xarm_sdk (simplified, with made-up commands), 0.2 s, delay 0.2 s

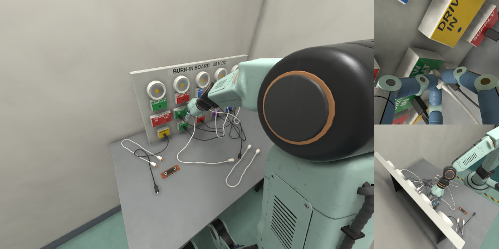R 560 -149 958, 69 -5 -72, -72 -2 -69, 10, tips 0 -7 140, 14 8 144, -15 7 144. Base. Head -31 39. Camera 75 165 1344, 66 -41 -63, -52 -85 0
arm.set_servo_cartesian([559.6, -149.1, 958.2, -136.1, -2.6, -91.1])
arm.set_gripper_position(62)
arm.move_thumb(0.0, -6.5, 139.8)
arm.move_index(14.2, 7.7, 144.0)
arm.move_middle(-15.2, 7.2, 144.5)
base.move(0.0, 0.0, 0.0)
head.move(-31.4, 38.9)

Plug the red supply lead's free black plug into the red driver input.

arm.set_servo_cartesian([527.7, -147.8, 979.6, -136.1, -2.6, -91.1])
arm.set_gripper_position(102)
arm.move_thumb(0.0, -14.8, 143.8)
arm.move_index(16.0, 9.1, 145.0)
arm.move_middle(-17.1, 8.7, 145.4)
base.move(-0.5, 0.1, 0.0)
